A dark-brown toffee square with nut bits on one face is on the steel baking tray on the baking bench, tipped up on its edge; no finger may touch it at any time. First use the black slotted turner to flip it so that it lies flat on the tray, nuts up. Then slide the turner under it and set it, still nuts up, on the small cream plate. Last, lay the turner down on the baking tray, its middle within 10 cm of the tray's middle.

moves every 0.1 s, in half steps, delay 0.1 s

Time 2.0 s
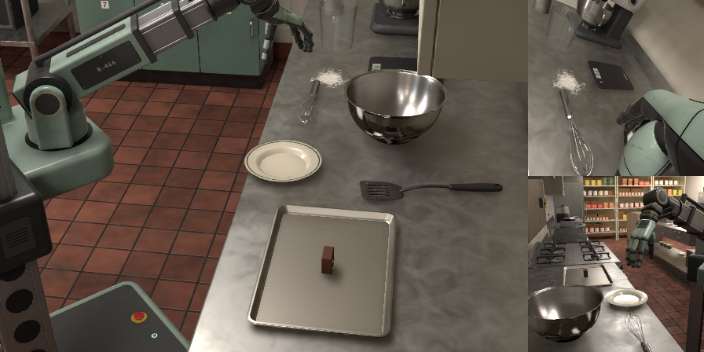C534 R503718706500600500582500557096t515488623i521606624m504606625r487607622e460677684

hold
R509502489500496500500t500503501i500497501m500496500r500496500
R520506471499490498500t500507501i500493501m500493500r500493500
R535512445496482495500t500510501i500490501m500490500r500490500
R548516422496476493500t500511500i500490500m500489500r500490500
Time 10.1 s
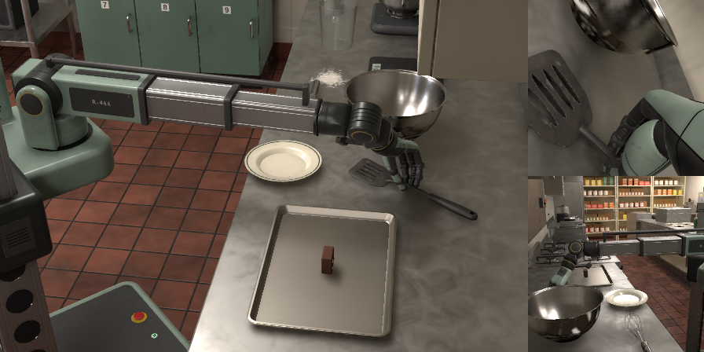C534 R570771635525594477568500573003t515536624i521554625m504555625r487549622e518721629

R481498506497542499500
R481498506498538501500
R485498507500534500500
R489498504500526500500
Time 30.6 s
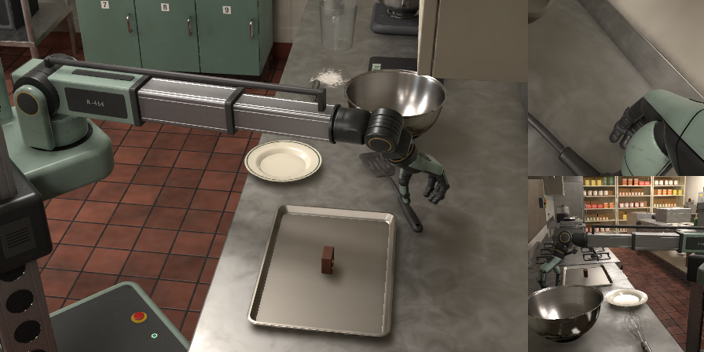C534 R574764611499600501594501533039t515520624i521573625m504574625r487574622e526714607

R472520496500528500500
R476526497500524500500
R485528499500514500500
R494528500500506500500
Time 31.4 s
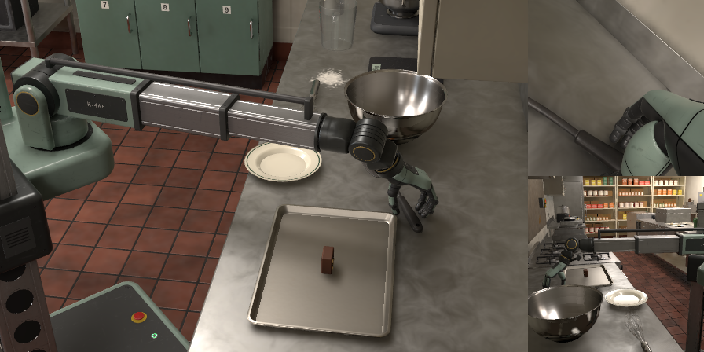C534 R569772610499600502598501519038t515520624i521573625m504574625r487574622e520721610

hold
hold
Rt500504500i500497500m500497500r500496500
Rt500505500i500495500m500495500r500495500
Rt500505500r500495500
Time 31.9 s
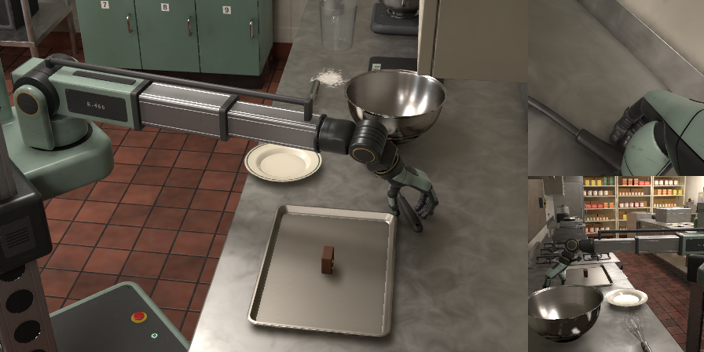C534 R569772610499600502598500519036t515521624i521573625m504573625r487572622e520721610

R500502500t500505500i500495500m500495500r500495500
Rt500504500i500495500m500495500r500495500
Rt500504500i500495500r500495500
Rt500504500i500494500m500495500r500495500
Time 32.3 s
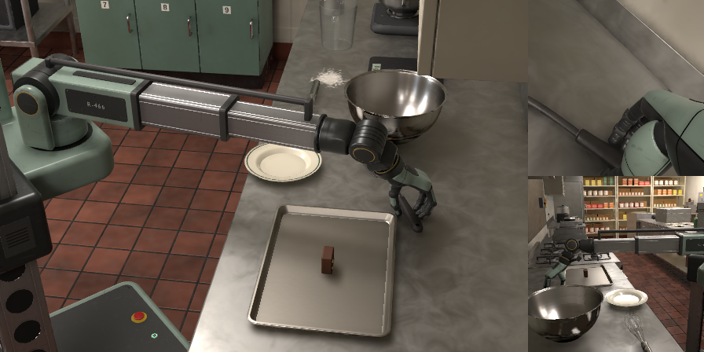C534 R570772610499600502598500519025t515526624i521568626m504566625r487566622e520721609

Rt500505500i500494500m500495500r500495500
Rt499500500i500494500m500495500r500500499
Ri499493500m500501500r500501500
Rt500503499i499498499m500499499r500499500
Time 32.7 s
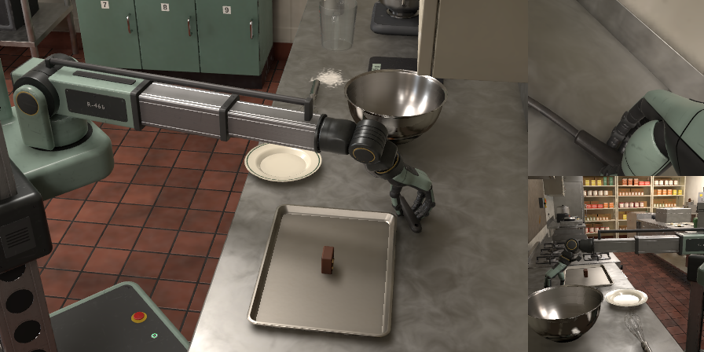C534 R570772610499600502598500519021t515526625i521562626m504562626r487563621e520721609

Rt501509498i499497498m500498499r500499500
Rt501514497i500495498m501496499r500498499
Rt501515496i500493498r500498499
R498500501
R493494498501502502500m500496499
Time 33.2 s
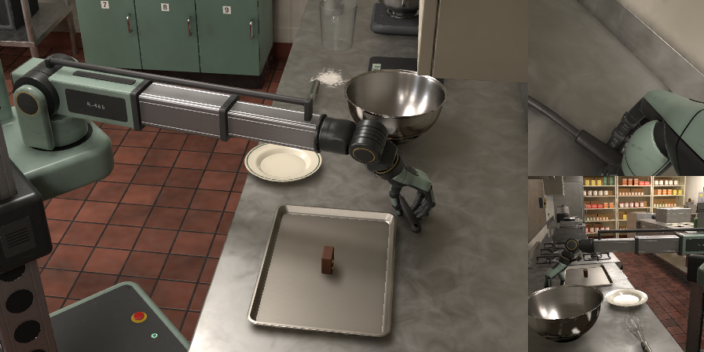C534 R569772610499600502598501519018t515529624i521562625m504562625r487563621e520721609

R483486493503504501500t501513497
R472474486503508503500
R460460481505510503500
R450448474508514504500
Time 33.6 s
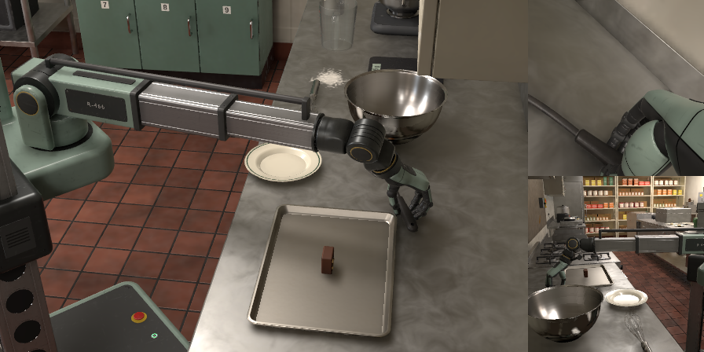C534 R565769608498600503599502516018t516529625i521562626m504562625r487562621e517718608

R444436476509516503500
R442426483510518505500
R444420497513518506500
R450416508515518508500
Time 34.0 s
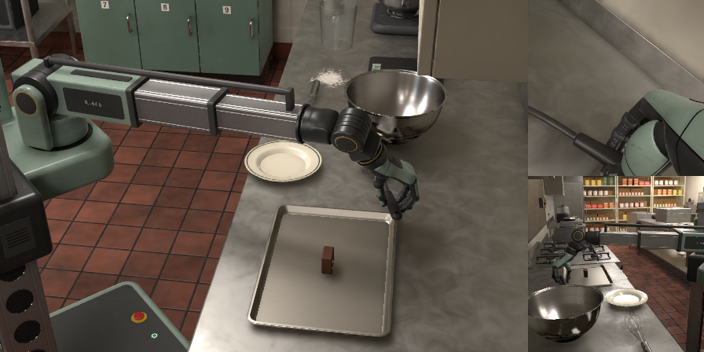C534 R557759605496600508600503507018t516529625i521562626m504562625r487562621e508708605

R457420518515516508500
R466428524514514506500
R474440523512512505500
R481454521510510505500
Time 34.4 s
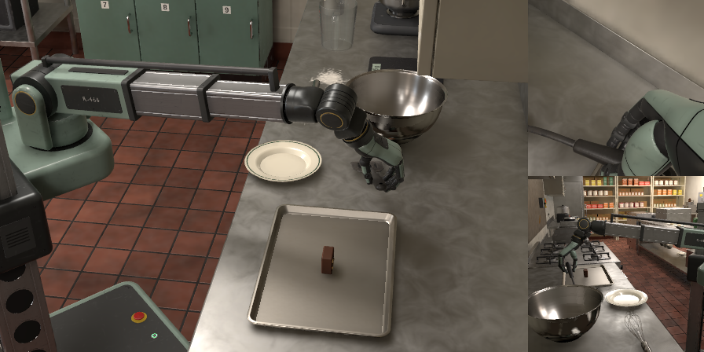C534 R549745608494598518600507497017t515530624i521563626m504561625r487561621e502698607

R488468514
R494482508t500511497i500491497
hold
hold
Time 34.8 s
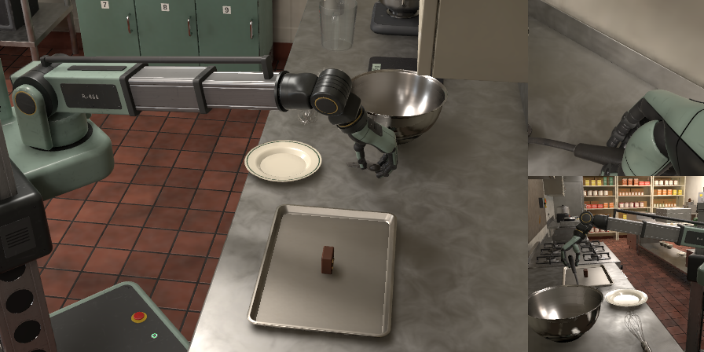C534 R548741610493598521600508495016t515530624i522563626m504560625r487561621e501694608

hold
Rt502511497m500497500r500497500
Ri499494498m500495498r500495498
Rr500495498
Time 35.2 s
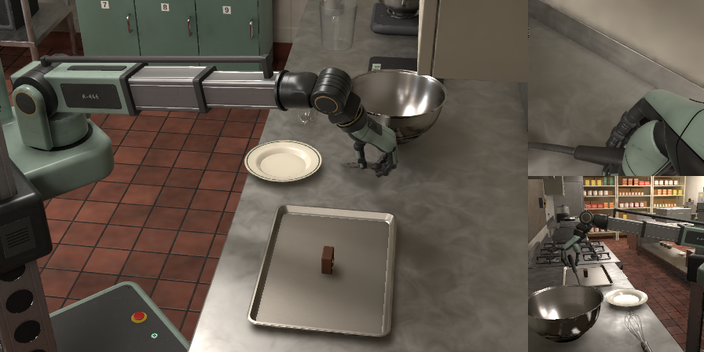C534 R548741610493598521600508495016t514531624i522563626m504560625r487558621e501694608

Rr500495498
Rr501495498
Rr501495498
Rm500497498r501495498
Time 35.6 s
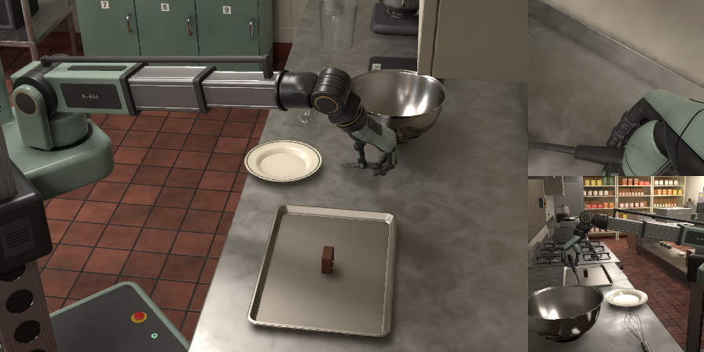C534 R548741610493597521600508495015t514531624i522563626m504559625r488553618e501694608

hold
hold
R499508498499500509500
R500518494495500518500
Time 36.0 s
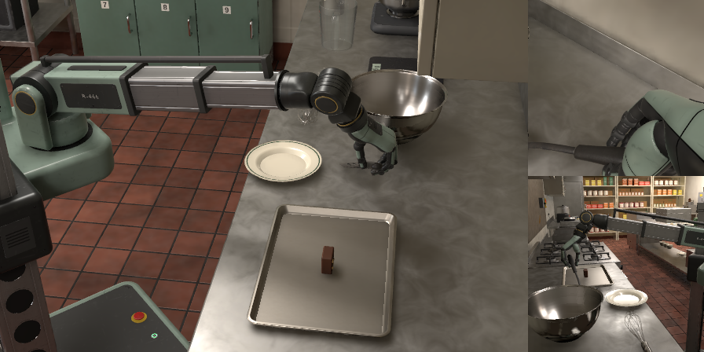C534 R547741610492597521599509495015t514531624i522563626m504560625r488550617e502694607

R500532487491500530500
R499542484487500540500
R498550480484500549500
R497558478484500555500m500498499
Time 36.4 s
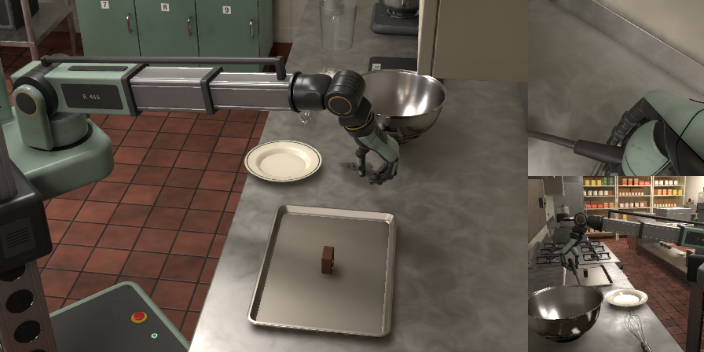C534 R546749606468594514594533493006t516537623i521560625m504557623r488549617e511696607

R497560478483500558500t500505498
R496560480485500559500m500499500
R495554483488500554500
R495546485490500549500
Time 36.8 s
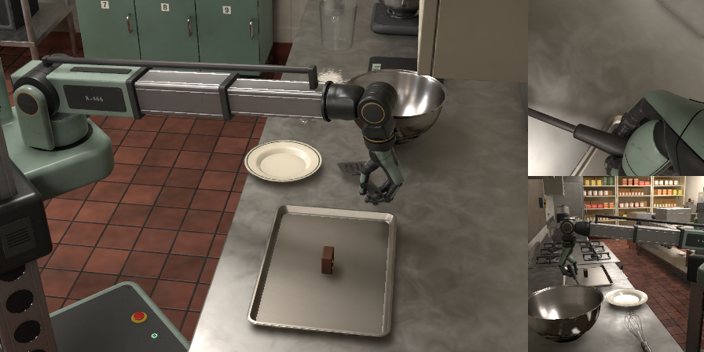C534 R544758603442581508581558490002t515539621i521557624m504556623r489549617e528703607

R496536489493500538500
R498526492495500529500
R499514496
R499506498499500509500r500499500
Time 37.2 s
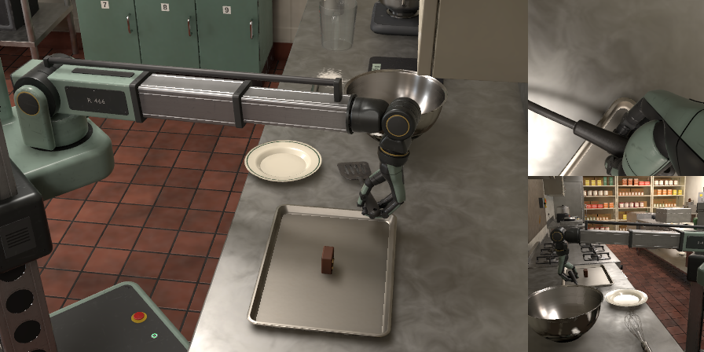C534 R543763601428569506568572488001t515540621i521557624m504556623r488549617e537709607

Rr500498499
Rr500497498
hold
Rr500498499
Rr501498499
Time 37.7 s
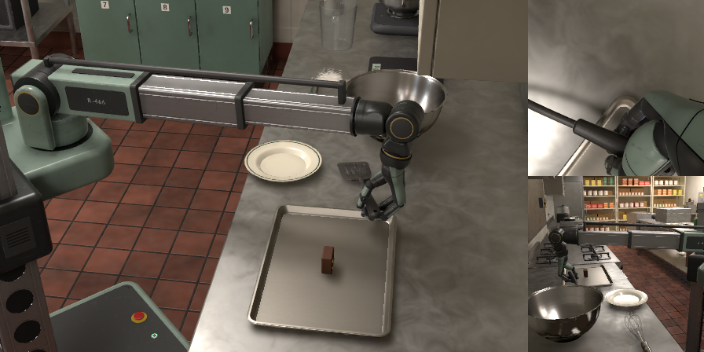C534 R543763601427568506567573488001t515540621i521556624m504556623r489546615e538709606

Rr501497498
hold
Rr500497498
hold
Rr500498498
Rr500498498
Rr500498498
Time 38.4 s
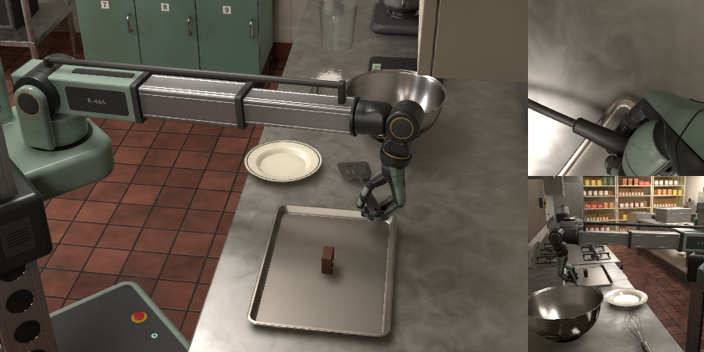C534 R543763601427568506567573488001t515540621i521556624m504556623r489542612e538709606

Rr501498499
Rt504490502i500495498m501495497r501496497
Rr501496497
Rt503487503i500495498m501495497r500496497
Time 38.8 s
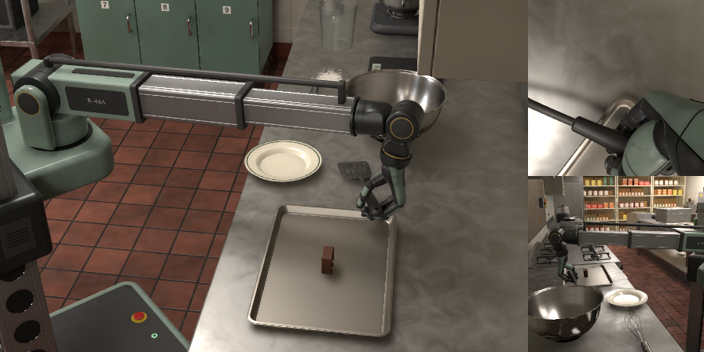C534 R543763601427568506567573488003t517535622i521554623m504553622r490540610e538709606

Rt502487502i500495497m500495497r501496497
Rt502487502i500495498m500495497r500496497
Rt502487501i500495497m500495497r501496497
Rt502489501i499495497m500496497r500496496
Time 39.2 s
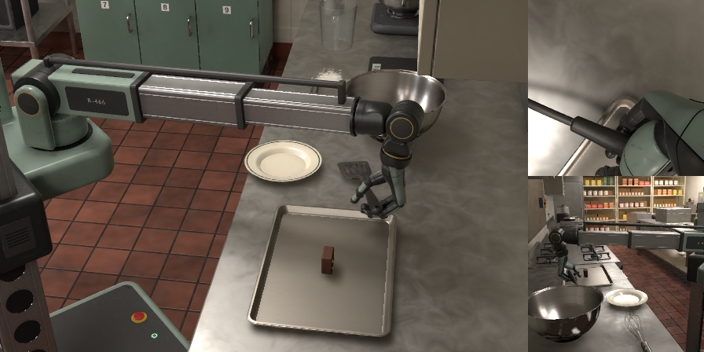C534 R543763601427568506567573488013t520520625i521548620m505547618r490535607e538709606

Rt502491501i499495498m500496497r501496496
Rt502493500i499495497m500496496
Rt502494500i500496497m501496497r501498497
Rt502494500m500496497r500500499
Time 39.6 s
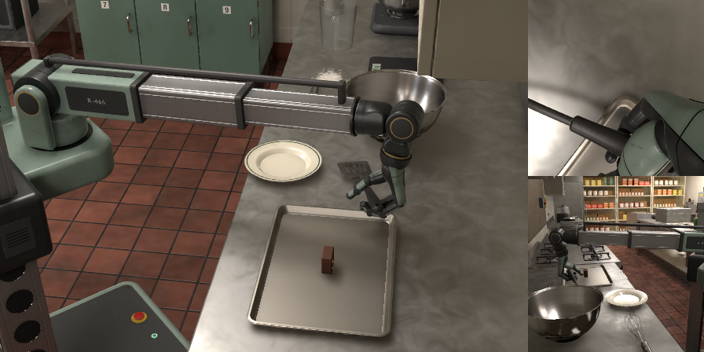C534 R543763601427568506567573488018t523508626i520541616m505542614r491531603e538709606

Ri500498498m500496496r499502500
Rt502496500i500498498m500496496
Rt502495500i499497498m500496497r500501499
Ri500496497m500497497
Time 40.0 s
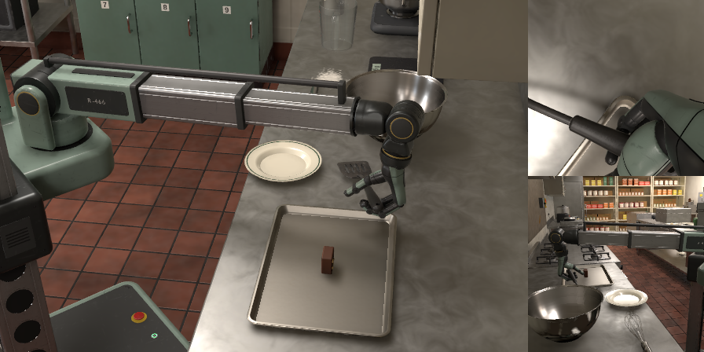C534 R543763601427568506567573488021t525501626i520538613m505536609r490533602e538709606

Rt514485495i499495494m500498494r500498495
R500500500499498498500t515487495r500498495
R500500500499496496500t514489495i499498496m500499495r500499495
R498498501500494494500t509496497i500499497m500499495r500500495
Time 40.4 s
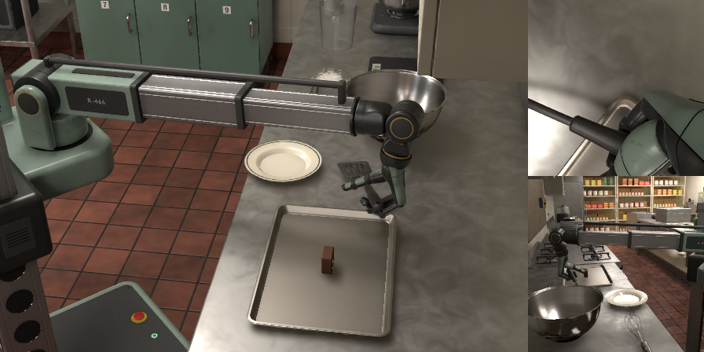C534 R543763601427569505568573488032t540487621i519534608m505534602r491531596e537709606

R499498503499492490500m500499495r500500495
R501498502500486485500i500500498m500500495r500500495
R501498502499482477500i500500498m500500495r500500495
R500498500501476470500m500500495r500500496
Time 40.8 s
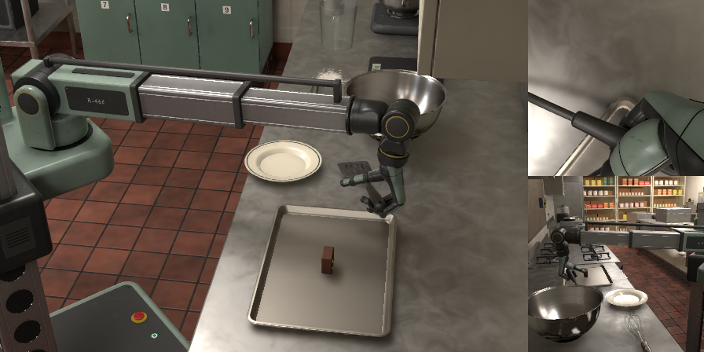C534 R543763600433574500574567493032t545486620i519534605m505533595r491531590e534708608

R498498501502472466500i500500498m501500496
R500500500501470464500
R500500500500472466500m500500499
R500500500499482477500
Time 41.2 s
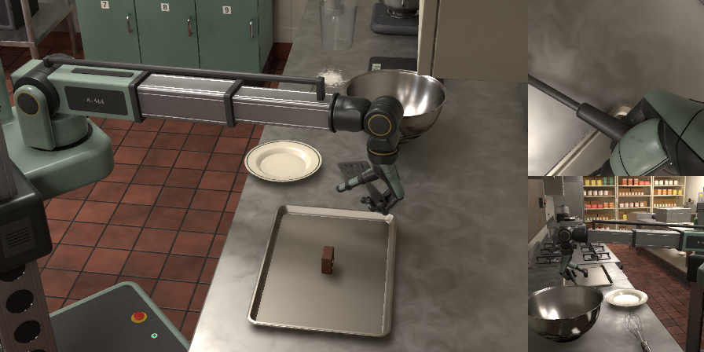C534 R544764600447585492585553505032t545486620i519534603m506533592r491531587e523708608

hold
R501498502r501500499
hold
hold
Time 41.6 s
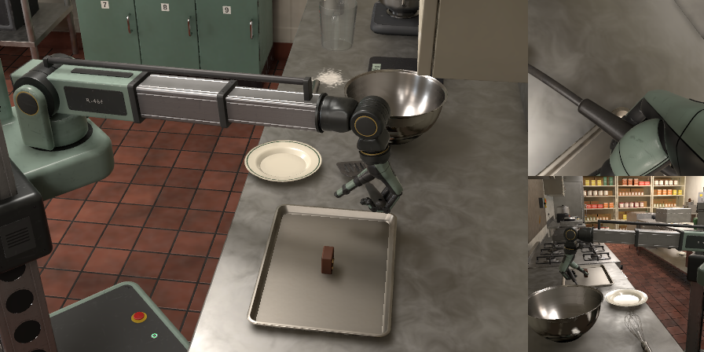C534 R544764600454588489588547510032t545486620i519534603m505533592r492531587e521708608

Ri500498495r500499499
Ri500497494
Rr499499500
Ri500498497
Rr499501502
hold
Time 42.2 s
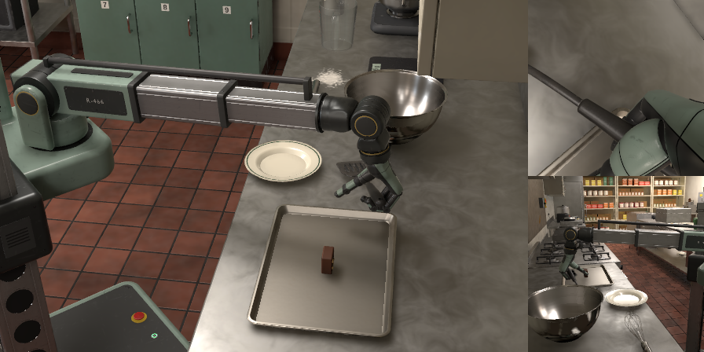C534 R544764600454588489588547510031t545486620i519531596m505533592r490531587e521708608

Rr500501500
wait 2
Ri500499495m500496490r501496489
Rm500495489r501495488
Rm500497490r501496488
Ri500500498m500500493r501498489
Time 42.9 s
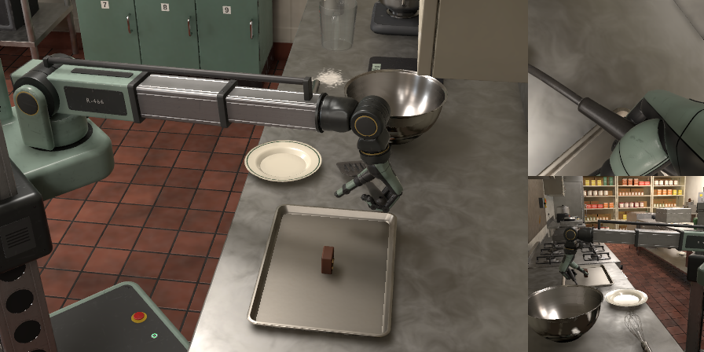C534 R544764600454588489588547510028t545486620i519530592m505529582r491527577e521708608

Ri500500498m500501495r501498489
Ri500500498m500502495r501499489
Rm500502496r500501493
Rm500503496r499504499
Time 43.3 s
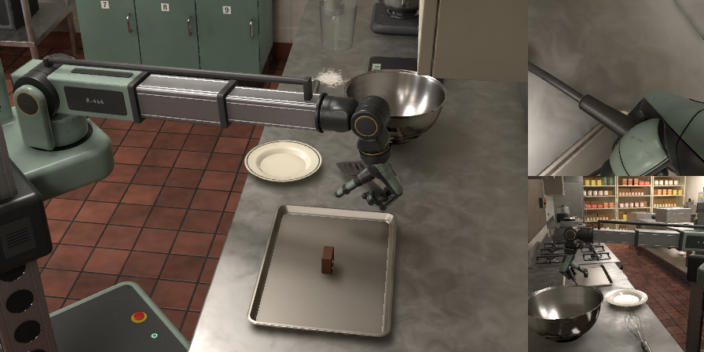C534 R544764600454588489588547510029t546486620i519530589m505531574r492526563e521708608

Rm500503496r498506503
Ri500500499m500503496r498506503
Rm500503496r499506502
Rm500503496r500505500
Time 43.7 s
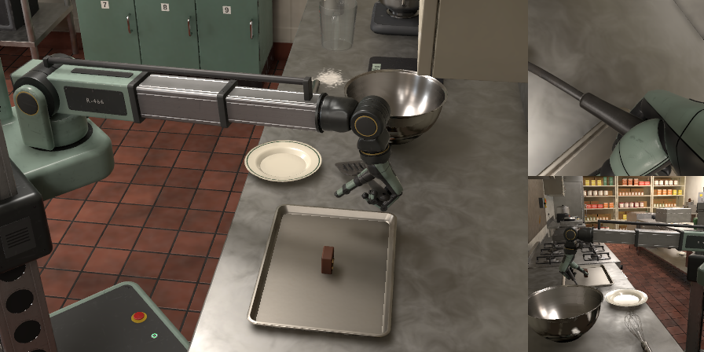C534 R544764600454588489588547510031t546486620i519530589m505535570r490533565e521708608

Rm500503496r500504498
Rm500503496r500502495
Rm500503496r500501492
Rm500503497r500501492
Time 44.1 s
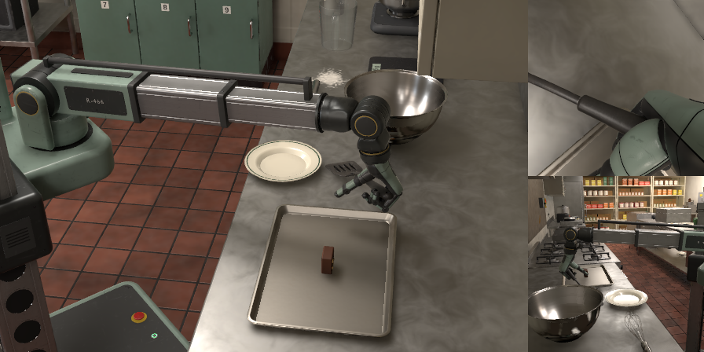C534 R544764600454588489588547510032t546486620i519530589m505537566r490536562e521708608

Rm500504498r500501492
Rm500505500r500502494
Rr500503496
Rm501506501r499504500
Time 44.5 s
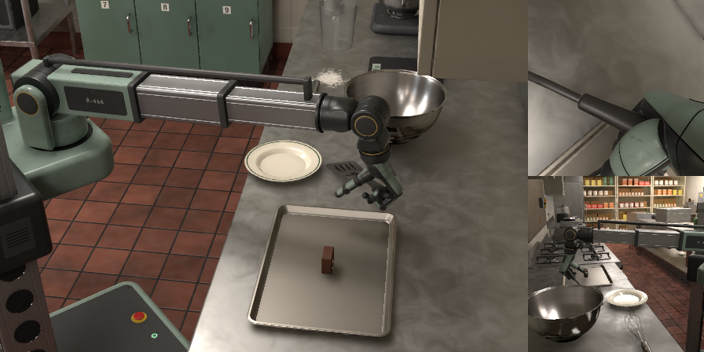C534 R544764600454588489588547510033t546486620i519530589m505538566r490537555e521708608

R500496500r499504504
R500486500
R501474496
R502454493m499501494r501498500
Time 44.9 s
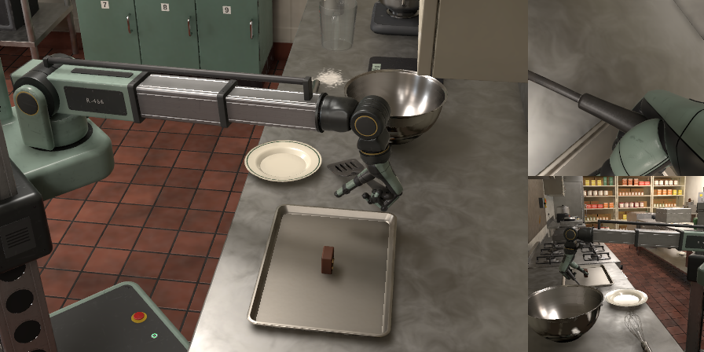C534 R544763599454588489588547510034t546486620i519531590m506540569r490539559e521706608

R503436489m498500491r501497499
R505416484r501496498
R504402480m498501492
R500396468502504499500m500503496r500500498
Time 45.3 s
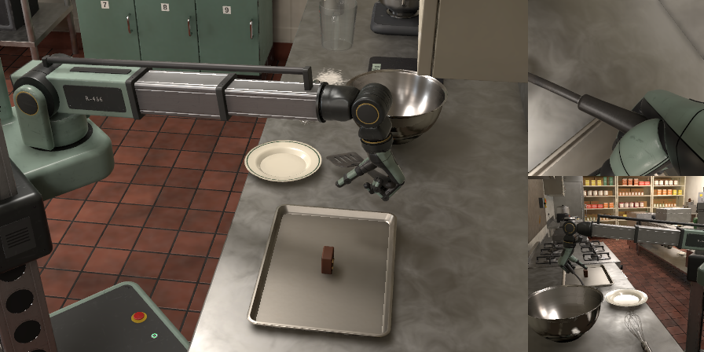C534 R545752597454588489588547510033t546486620i519531589m504537562r491535558e522696606

R493402452502508499500m501505499r499503499
R476432424504520499500
R459464398506528500500
R444494377508538499500m501505504r500502502
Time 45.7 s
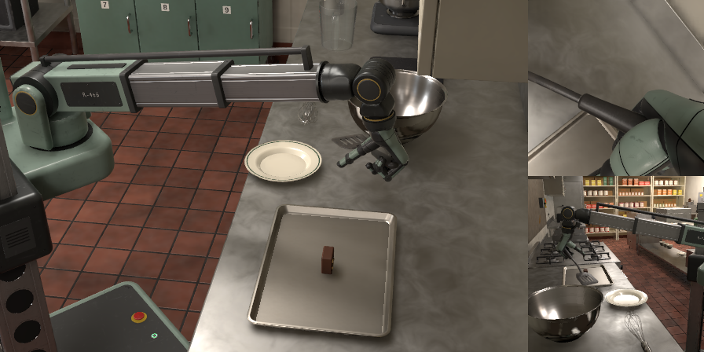C534 R543738588454589493589546504033t546486620i519531589m505538562r490537558e519685595

R438508371508542499500m501506503
R433514370508544498500m501507503r500503502
R433518370508546498500m501506502r500502500
R431518369507546496500m501505500r500501498
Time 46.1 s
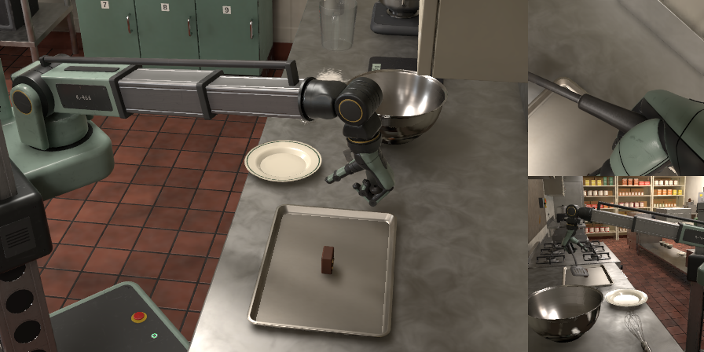C534 R532739567455589508588546485035t546486620i519532590m506540567r490539561e508687574

R431520369507548496500m501504497r500499495
R430520371507548496500
R433520375507550496500
R438520383506548494500
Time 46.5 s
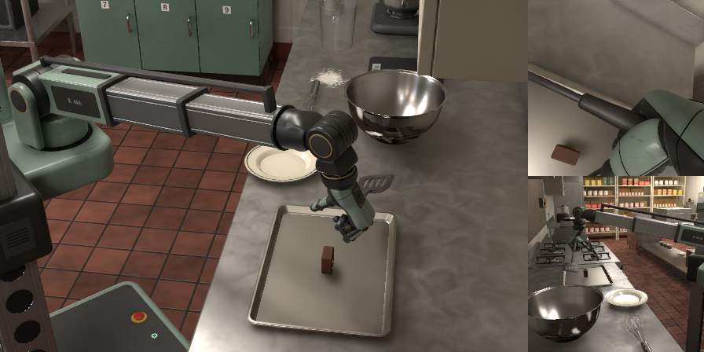C534 R521743545462589525581545463035t546486620i519532590m507540566r490538558e496690553

R446518396505544494500
R455514418505536494500
R468510439503528497500
R480504464
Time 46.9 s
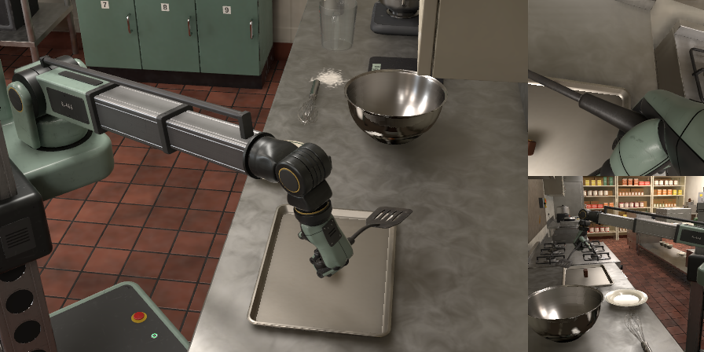C534 R512746528472589536571544446035t546486620i519532590m507540566r490538557e487693539

hold
hold
hold
hold
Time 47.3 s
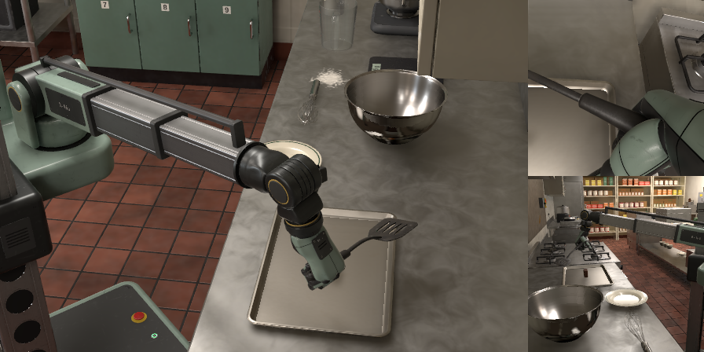C534 R511747525474589538569544442035t546486620i519532590m507540566r490538557e486693538

hold
hold
R502496506
hold
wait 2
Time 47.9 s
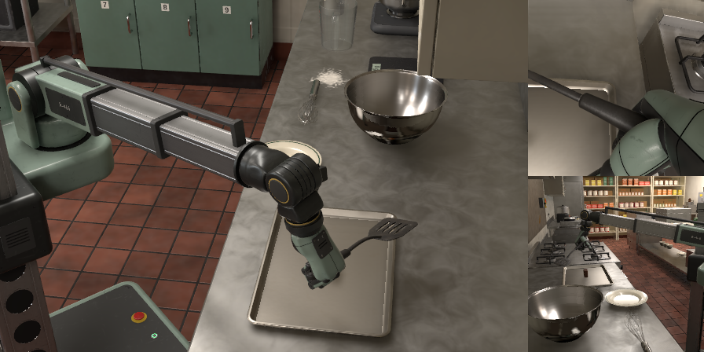C534 R511747525474589538569544442035t546486620i519532590m507540566r490538557e486693538

R501498502
R501508502505500503500
R499518504509500508500
R497532505514500512500
R495542506516500518500
